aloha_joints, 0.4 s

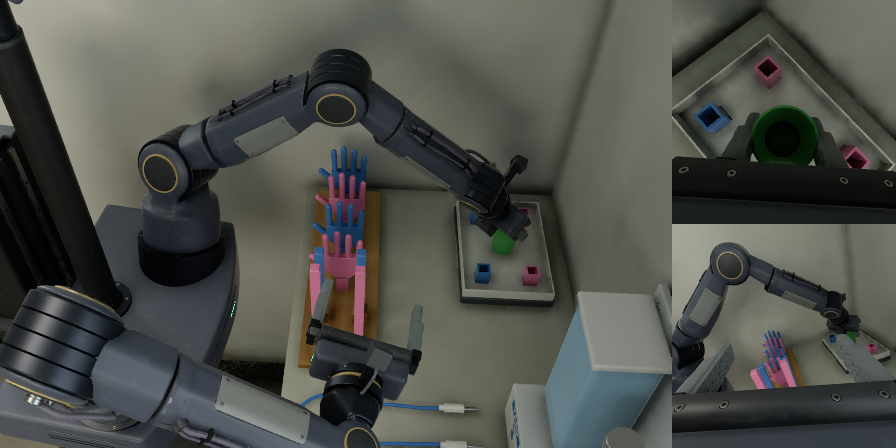R joints 16 24 6 100 62 84 68, 448 -98 367, -2 100 -7, 98 0 -21, 110. L joints -11 58 -30 74 -39 31 77, 657 350 84, 35 44 -83, 78 -63 0, 51. Torso joints 582. Base. Camera 518 -654 1112, -14 67 -73, 98 20 -1
[-0.194, 1.008, -0.529, 1.299, -0.674, 0.537, 1.343, 0.47, 0.278, 0.418, 0.109, 1.742, 1.078, 1.471, 1.190, 1.00, 0.582, 0.000, 0.000, 0.000]

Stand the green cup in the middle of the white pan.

[-0.192, 1.015, -0.532, 1.297, -0.675, 0.530, 1.348, 0.67, 0.278, 0.419, 0.109, 1.741, 1.078, 1.471, 1.190, 1.00, 0.581, 0.000, 0.000, 0.000]
